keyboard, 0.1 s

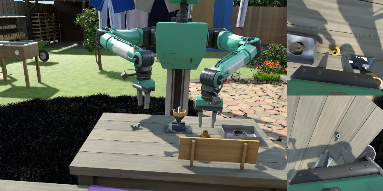R 4 386 1035, 1 100 -1, -57 1 82, 42. L 278 449 963, 0 100 1, -99 0 12, 42. Camera 508, 0 31 95, 100 -1 0

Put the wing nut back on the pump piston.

R> a11 f16 w1
